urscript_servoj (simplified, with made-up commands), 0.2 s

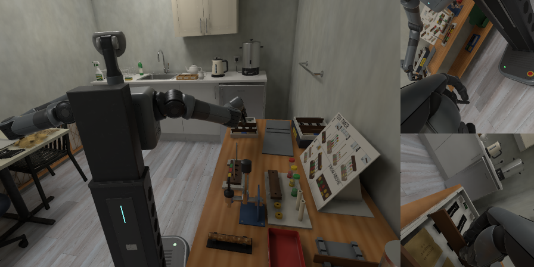R joints 19 66 -23 74 40 -43 13, 617 -624 61, 3 -38 -93, 100 -8 6, 0, tips 16 39 123, 24 54 125, 6 54 124, -14 43 57. L joints -9 76 15 139 105 -78 -73, 395 257 174, 34 4 -94, 33 93 15, 25, tips 18 -18 107, 27 -75 109, 6 -44 75, -13 -40 67. Torso joints 641. Base. Camera -873 -351 662, 91 2 -41, 0 -100 -6
right: servoj([0.3288, 1.1547, -0.4096, 1.2958, 0.6933, -0.7568, 0.2220])
right: rq_move(255)
right: set_thumb([0.016, 0.039, 0.123])
right: set_index([0.024, 0.054, 0.125])
right: set_middle([0.006, 0.054, 0.124])
right: set_ring([-0.014, 0.043, 0.057])
left: servoj([-0.1619, 1.3288, 0.2536, 2.4276, 1.8388, -1.3656, -1.2792])
left: rq_move(188)
left: set_thumb([0.018, -0.018, 0.107])
left: set_index([0.027, -0.075, 0.109])
left: set_middle([0.006, -0.044, 0.075])
left: set_ring([-0.013, -0.040, 0.067])
set_torso([0.641])
set_base([0.000, 0.000, 0.0000])

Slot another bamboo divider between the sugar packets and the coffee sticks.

right: servoj([0.3277, 1.1506, -0.4114, 1.2887, 0.6916, -0.7488, 0.2198])
right: set_thumb([0.020, 0.062, 0.113])
right: set_index([0.023, 0.040, 0.119])
right: set_middle([0.006, 0.044, 0.119])
right: set_ring([-0.013, 0.043, 0.057])
set_base([0.000, 0.000, 0.0001])
